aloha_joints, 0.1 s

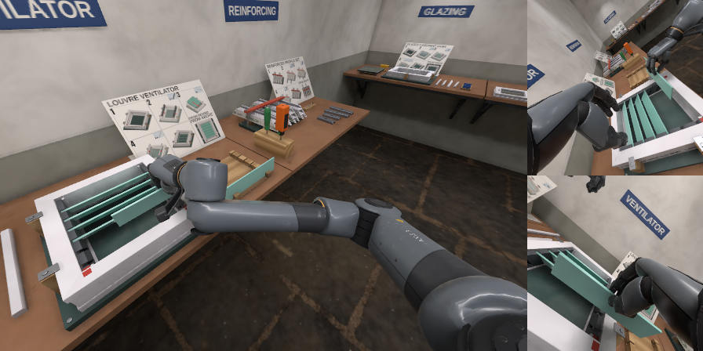R joints 57 29 -61 113 14 -59 56, 560 152 147, 39 29 -87, 67 56 48, 0, tips 17 41 121, 24 57 124, 6 56 124, -13 42 57. L joints 53 109 -35 89 139 -72 -41, 526 453 297, 12 -10 -99, -71 69 -16, 42, tips 17 -17 123, 26 -76 124, 6 -76 125, -13 -40 67. Torso joints 552. Base. Camera 134 -18 499, 76 -16 -63, -21 -98 0
[0.918, 1.911, -0.603, 1.548, 2.420, -1.258, -0.720, 0.44, 0.017, -0.017, 0.123, 0.026, -0.076, 0.124, 0.006, -0.076, 0.125, -0.013, -0.040, 0.067, 0.999, 0.507, -1.063, 1.965, 0.248, -1.030, 0.975, 0.00, 0.017, 0.041, 0.121, 0.024, 0.057, 0.124, 0.006, 0.056, 0.124, -0.013, 0.042, 0.057, 0.552, 0.000, 0.000, 0.000]

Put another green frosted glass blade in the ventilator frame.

[0.919, 1.911, -0.602, 1.548, 2.420, -1.259, -0.719, 0.44, 0.017, -0.017, 0.123, 0.026, -0.076, 0.124, 0.006, -0.076, 0.124, -0.013, -0.040, 0.067, 0.953, 0.401, -1.139, 1.949, -0.011, -1.020, 1.085, 0.00, 0.020, 0.063, 0.111, 0.023, 0.042, 0.118, 0.006, 0.045, 0.118, -0.013, 0.041, 0.057, 0.551, 0.000, 0.000, 0.000]
